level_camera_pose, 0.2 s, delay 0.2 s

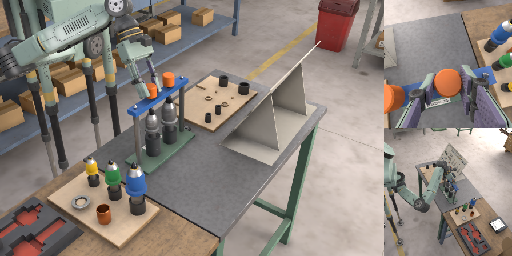R -110 585 998, 35 83 -43, -76 -1 -65, 35. Base. Camera 1633, 1 59 81, 100 -2 0
R472646500535583457424499435035 B500500500

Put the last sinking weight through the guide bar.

R472647500535583458424499435048
